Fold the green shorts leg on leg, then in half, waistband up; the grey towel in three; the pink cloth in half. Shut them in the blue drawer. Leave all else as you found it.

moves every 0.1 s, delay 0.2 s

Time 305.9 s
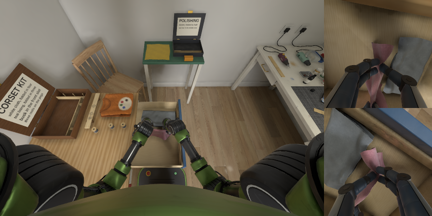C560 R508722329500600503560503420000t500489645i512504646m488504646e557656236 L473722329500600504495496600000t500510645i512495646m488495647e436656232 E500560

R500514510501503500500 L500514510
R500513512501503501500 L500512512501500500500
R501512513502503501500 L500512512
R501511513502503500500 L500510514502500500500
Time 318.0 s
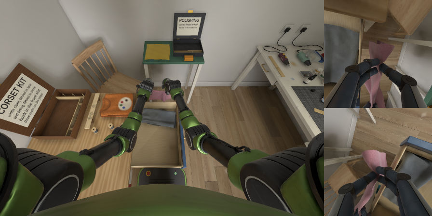C560 R508703403500597526545523414000t500489645i512504646m488504646e539643290 L473703403500597525495475597000t500510645i512496646m488495647e453645288 E500560

R500518484 L500518484502500500500
R500514481502500500500 L499515481
R501511478 L500511479
R501508477 L500508477501500500500
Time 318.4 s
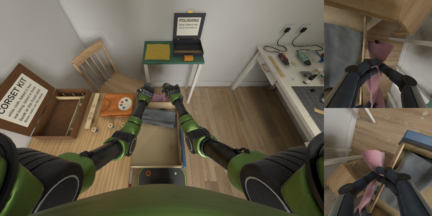C560 R508710399501596527544524414000t500489645i512503646m488504646e540645287 L473710399500596527495473596000t500510645i512496646m488495647e453647284 E500560

R501507476 L500507476
R500507476501499500500 L499506476501500500500
R500508476 L499507476
R500509477 L500509477
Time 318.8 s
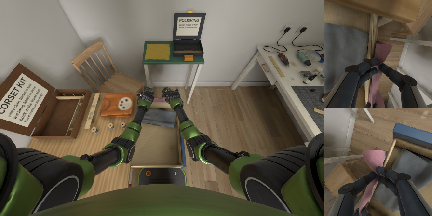C560 R508713393500596529544525414000t500489645i512503646m488504646e541649279 L473714393500596528495472596000t500510645i512496646m488495647e452650277 E500560

R501511478500499500500 L500511478
R501513480 L500513479501499500500
R501514482500498499500 L500514480
R500516483500498499500 L500516481500498501500
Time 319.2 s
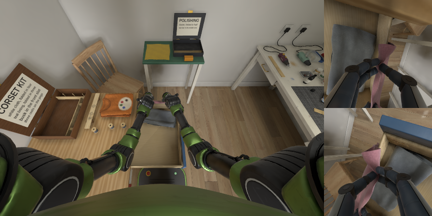C560 R508717384500596529545526415000t500488645i512503646m488504646e543652272 L473717385500596529495471596000t500510645i512496646m488495647e450653270 E500560

R500517485500497500500 L500517482
R500518485500497500500 L500518483500498500500
R500518485 L500518483
R500517485500498500500 L500518483500498500500
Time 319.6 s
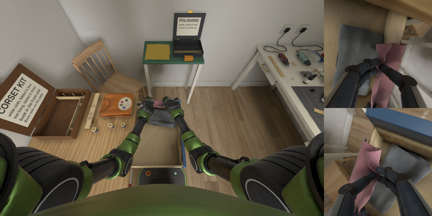C560 R508722379500596529547526416000t500488645i512504646m488504646e544653268 L473722378499596529493471595000t500510645i512496646m488495647e449654265 E500560

R500517484500498500500 L500517483500498500500
R501518484500498500500 L500517483500498500500
R501518485500498500500 L500518483500498500500
R500517485500498500500 L500517482
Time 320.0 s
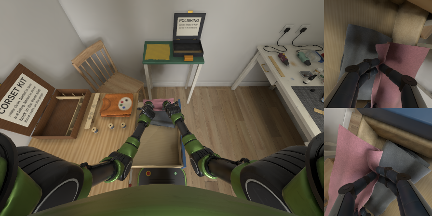C560 R508728374499596529550526417000t500488645i512504646m488504646e545654265 L473729373499596529491471595000t500510645i512496646m488495647e449655262 E500560

R500516485500498500500 L500516482500498500500
R500515484500498500500 L499515481500498500500
R501513483500498500500 L499514480500497500500
R500512482500497500500 L500512479500497500500
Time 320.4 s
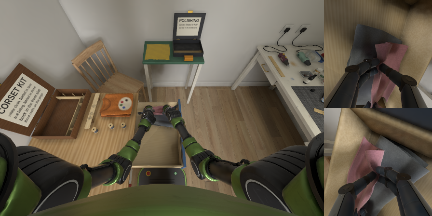C560 R508734370499596529551525418000t500488645i512504646m488504646e546654263 L473734368498596529490471595000t500510645i512496646m488495647e448655259 E500560

R500510481499497500500 L500510478499497500500
R500508483 L500507481
R500505487499498500500 L500505485499498500500
L500502491
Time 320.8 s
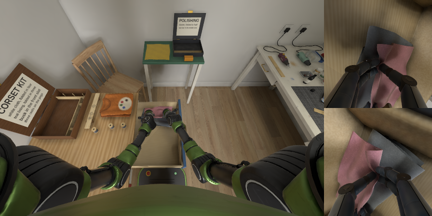C560 R508739364498596529554525420000t500488645i512504646m488504646e547655259 L473739361497596528486471595000t500510645i512496646m488495647e447656255 E500560

hold
hold
R500499499
hold
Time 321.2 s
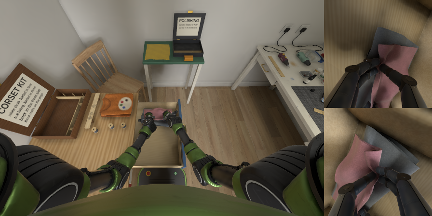C560 R508741361498596528556524420000t500488645i512504646m488504646e548655258 L473741357497596528485472595000t500510645i512496646m488495647e446656253 E500560

hold
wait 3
R501499497 L500500498500501500500
R501499495500501500500 L500500498500502500500
R501500493500501499500 L500500497500504500500
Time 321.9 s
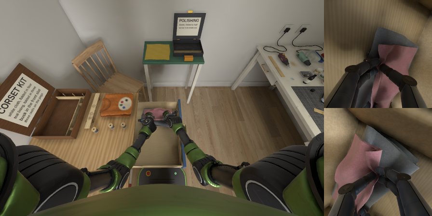C560 R508741360497596528556524420000t500488645i512504646m488504646e548655258 L473741357497596527485472595000t500510645i512496646m488495647e446656253 E500560

R500500491 L500499497500505500500
R501500490499501499500 L501499496499505500500
R501500489499502499500 L501499496499506500500
R501500489 L501500496500506500500
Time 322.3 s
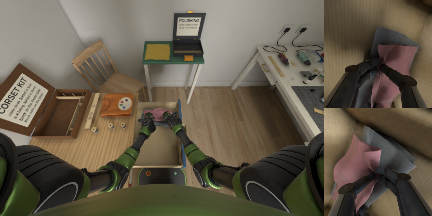C560 R508741358498596527555524420000t500488645i512504646m488504646e548656256 L473741356498596527489473596000t500510645i512496646m488495647e446656252 E500560

R501500488499501499500 L500500496500506500500
R501500489499501499500 L500500496500506500500
R501500489500501498500 L500500496499506499500
R501500490500501499500 L501500497500505499500
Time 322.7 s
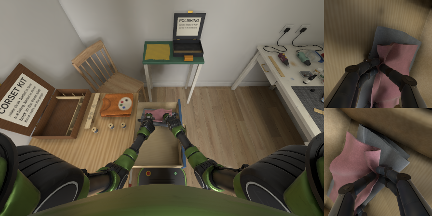C560 R508741355500596526554522419000t500488645i512504646m488504646e549656253 L473741355500596527496473596000t500510645i512496646m488495647e445656250 E500560

R501500492500501499500 L501500498500504500500
hold
hold
hold
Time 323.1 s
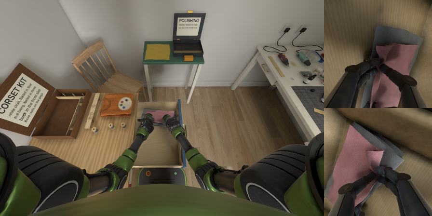C560 R509741352502597526553521418000t500489645i512504646m488504646e550656251 L474741354502597526501474597000t500510645i512496646m488495647e444656249 E500560

hold
R500499498t500521489i500486492m500486492 L500499498t500479489i500515492m500516491
R500499497499500500500t500507495i500500497m500500497 L500499497499500500500t500493496i500501497m500502497
R500500497498499500500t500491500i500516501m500516501 L500499496t500510500i500485500m500486500
R500500496t500485501i500521501m500521501 L500499496498500500500t500517501i500480500m500481500
R500500496498498500500t500483502i500521501m500522501 L500499496498500500500t500519502i500479501m500480500
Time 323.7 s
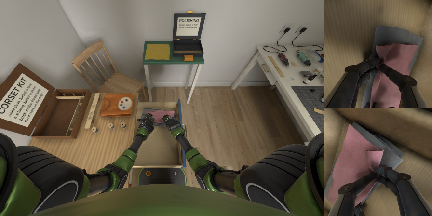C560 R509741352502597526553521418000t500488645i512504646m488504646e550656250 L474741354502597526501474597000t500510645i512495646m488495647e444656249 E500560

R500499496t500489501i500512500m500512500 L500499496498499500500t500511501i500488500m500488500
R500499496498498500500t500496500i500504500m500504500 L500499495498499500500t500503500i500496500m500495500
R500499496 L500499495498499500500m500500501
R500499495498499500500t500501500 L500499495498500500500m500501500
